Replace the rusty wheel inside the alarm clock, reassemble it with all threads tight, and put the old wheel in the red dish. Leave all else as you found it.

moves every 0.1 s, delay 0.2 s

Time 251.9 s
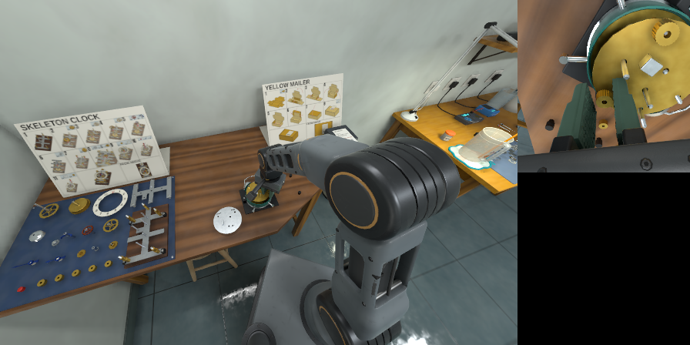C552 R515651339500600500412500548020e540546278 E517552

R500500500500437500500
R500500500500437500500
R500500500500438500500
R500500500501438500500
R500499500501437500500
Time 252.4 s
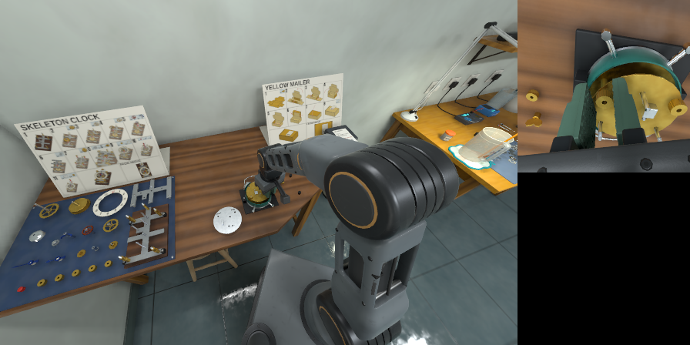C552 R514650339500600500419500441020e539547278 E517552

R500499499500437499500
R500500500500442499500
R500500500500462500500
hold
R501500500
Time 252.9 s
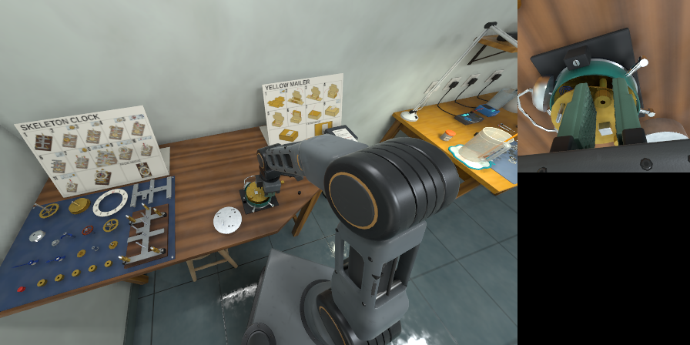C552 R514650339500600500527500404020e539547278 E517552

hold
R500500500500500500480
hold
hold
hold
hold
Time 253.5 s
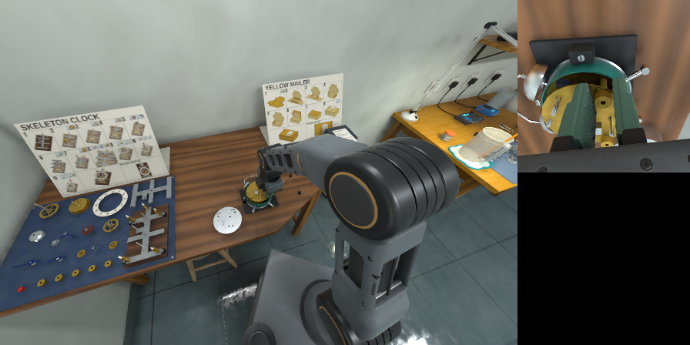C552 R514650339500600500540500408020e540547278 E517552

hold
R500500500500504500500
R500500500500523500500
R500500500500544500500
R500500500500555500500
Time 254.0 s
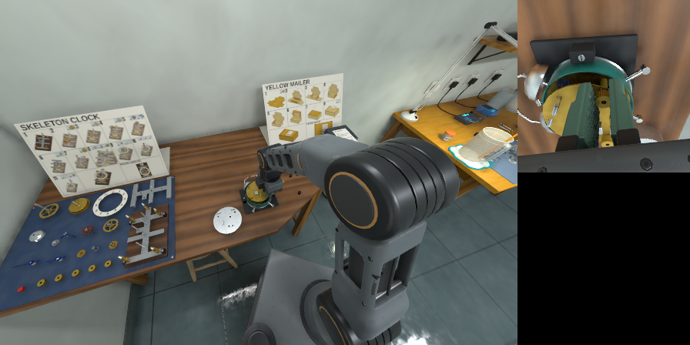C552 R514650339500600500538500407014e540547278 E517552

R500500500500557500500
R500500500500557500500
R500500500500557501500
R500500500500557501500
R501500500500558501500
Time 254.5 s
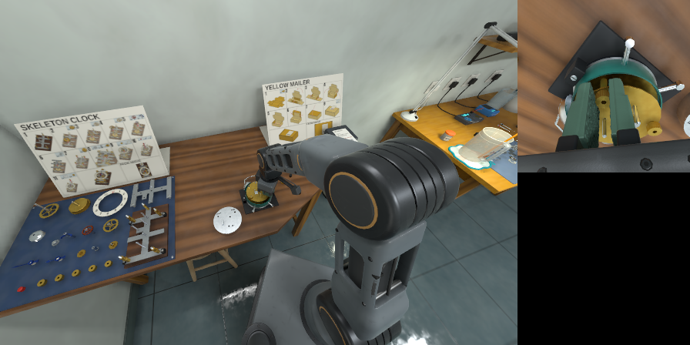C552 R514650339500600500450500413014e539547278 E517552

R501500500499558500500
R501500500499558500500
R501500500500557501500
R501500500500557501500
R501500500500557500500
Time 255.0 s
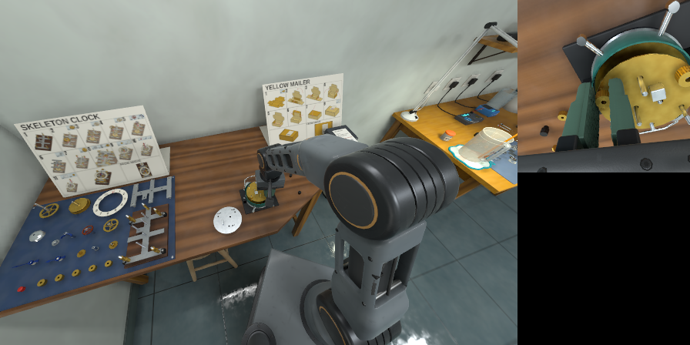C552 R514650339500600500400500498014e540547278 E517552

R501500500500558500500
R501500500500558500500
R501500500500557500500
R501500500500557501500
R501500500500557501500
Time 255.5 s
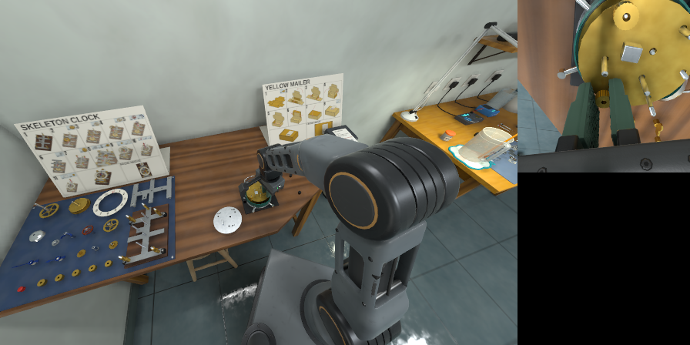C552 R514650339500600500447500585014e540546278 E517552

R501500500500558500500
R501500500500558500500
R501500500500557500500
R501500500499553500510
R501500500499535500506
